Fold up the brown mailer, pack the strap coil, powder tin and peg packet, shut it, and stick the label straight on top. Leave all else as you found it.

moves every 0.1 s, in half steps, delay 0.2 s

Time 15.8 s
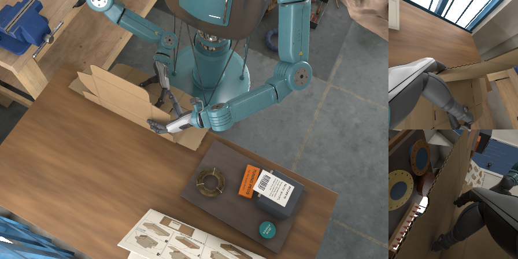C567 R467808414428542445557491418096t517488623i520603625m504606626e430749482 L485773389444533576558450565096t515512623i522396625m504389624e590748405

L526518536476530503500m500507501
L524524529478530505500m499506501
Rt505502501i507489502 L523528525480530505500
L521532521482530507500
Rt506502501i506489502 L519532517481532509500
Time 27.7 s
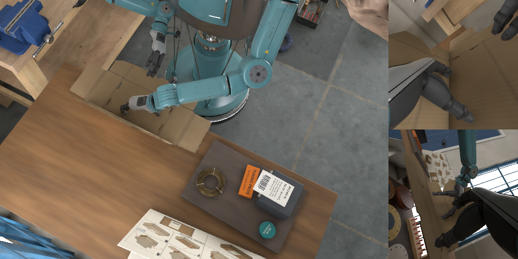C567 R470797440458564436518437425088t515495624i521598625m504598625e421751505 L464804397499600503599501486096t515512623i521394624m504393625e556744406

R485544515484506467500 L502500498
R483542509484506469500
R482538505484508469500e514512503
R480534499484508467500
R478530495486506469500
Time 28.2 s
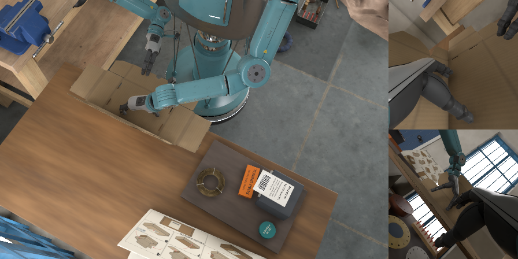C567 R466809444473564428492424435088t515495624i521598625m504598625e425755510 L463804397499600503599501487096t515512623i521394624m504393625e556745406

R481520489489504479500
R485510485495504488500
R485504477498502494500
R486502473
R489500481
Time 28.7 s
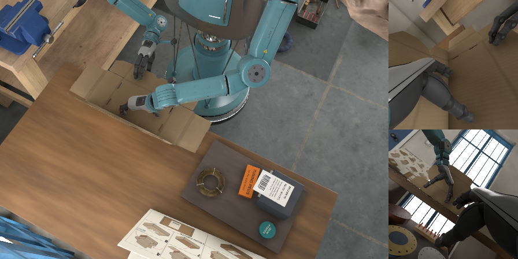C567 R462814441482561423474422444088t515495624i521598625m504598625e426756509 L464804397499600503599501487096t515512623i521394624m504393625e556745406

hold
hold
hold
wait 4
R496500494 L502514502
R495498488 L502528502
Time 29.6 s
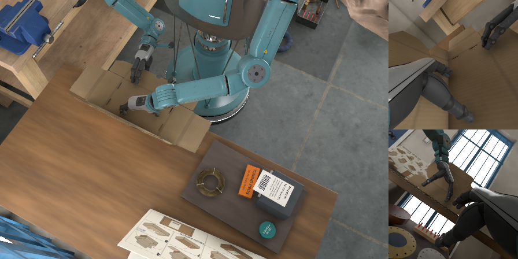C567 R460814438482561423474422444088t515495624i521598625m504598625e426755508 L464804397499600503599501487096t515512623i521394624m504393625e556745406

R497482490 L500532500
R500466498e482484497 L500526500
R500454502 L504522500
R498448498
R493448488508500492500 L504520500
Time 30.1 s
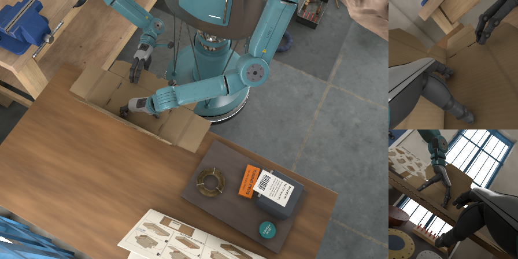C567 R460809437482561423474422444088t515495624i521598625m504598625e423752508 L463808397497600503599503487096t515513623i521394624m504395625e555746407

R485450479519498487500 Lm499497501
R482458471525496483500
R482470467529494482500t500504501e458448492 Lm500496501
R482478465531494484500t500506501e463448486 Lt499498501
R480484463531492486500t500508502e467450486
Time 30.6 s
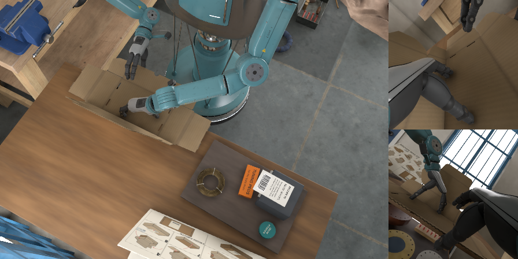C567 R457798433490574433468434432093t515491623i521598625m504598625e412741509 L463808397498600503599503487096t516513623i521394624m503395625e555746407

R482490463531492486500e473452484 Lm501497501
R482494465533492486500t500508502e477454479 Lt499499500
R484498467533492488500e482456473
R486504469533492490500t500507501 Lm502497500
R490510473535492492500
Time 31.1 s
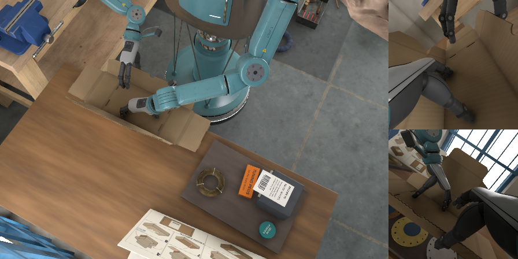C567 R454795426505590458467461414089t515494624i521598625m504598625e405729504 L463808397497600503599504487096t516511623i521394624m503394626e556746407

R495516478534492494500t500506501
R499520482534494496500 Lt498500500
R501524484536496500500t500504501 Lt498501500
R507526488536500506500
R513528491531502510500t500503501e524488427 Lm502498501
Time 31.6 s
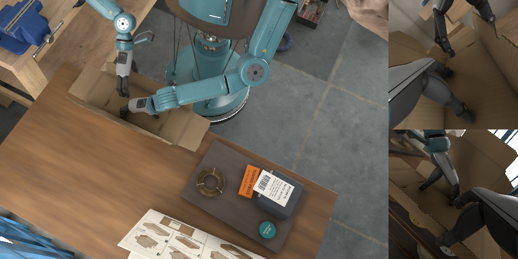C567 R454798422512599488471492405086t515497625i521598625m504598625e405721493 L463808397497600503599504488096t516511623i521394624m504393625e556746407

R510530495523502509500
R504530496516502507500t500502501
R500530496508502504500 Lm502497500
R498530496t500502500 L506518504
R496524498 L508504502m503498500
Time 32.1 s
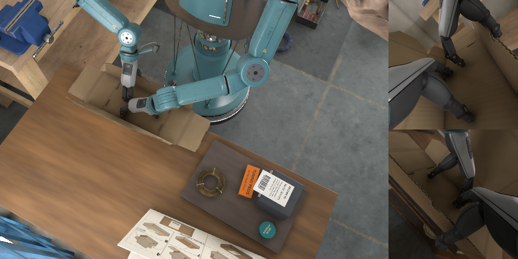C567 R456805422506599509471511405087t515496625i521598625m504598625e410721481 L463808397497600503599504488096t516512623i521394624m504394626e556746407

R496520502t500501500 L510488499
Rm500503501 L508476496t500501499
Rm500504501 L504468496t501501500m499502500
Rt500501500m500505501 L502480498m498502500
Rt501500500
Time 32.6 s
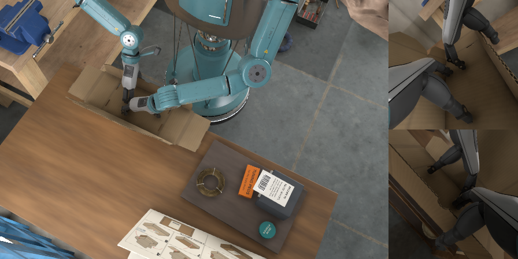C567 R456806421504600507470508405085t515497625i521598625m504596624e410722481 L465804397499600503599502487096t514512623i521394624m507391626e558745405

Rm501506502 Lm499501500
hold
Rt499500500m501507502
Rt499500500 L498502498
R496518502508500496500m500508501 L506500492504494500500t500490502i500505502m500506500e510496493
R496516500512500495500m500509501 L521496481508484502500t500484502i500511502m500511500
